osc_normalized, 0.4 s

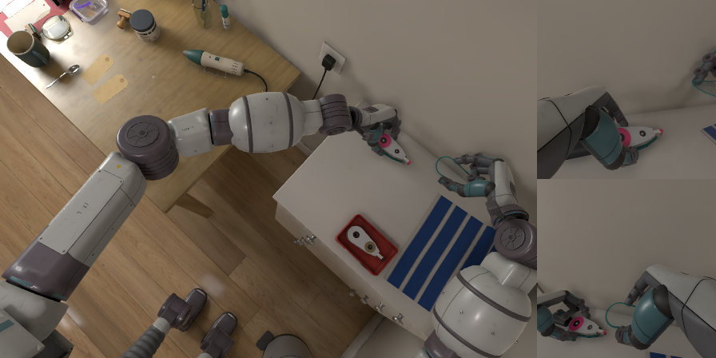R 933 -323 984, 8 57 -82, 99 -11 1, 28, tips 20 24 153, 23 89 155, 9 56 79. L 954 -157 873, -7 -61 -79, -99 12 -1, 27, tips 22 -24 153, 23 -88 155, 9 -55 81. Base. Camera 507 -50 1791, 16 12 -98, 58 -81 0

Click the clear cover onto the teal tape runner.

[0.053, 0.456, -0.263, -0.036, -0.038, 0.055, 0.78, 0.000, 0.000, 0.000, 0.000, 0.000, 0.000, 0.000, 0.000, 0.000, 0.015, 0.075, 0.178, 0.000, 0.000, 0.000, 0.21, -0.003, 0.079, 0.000, -0.004, -0.102, 0.000, 0.000, 0.005, 0.061, 0.000, 0.000, 0.000]
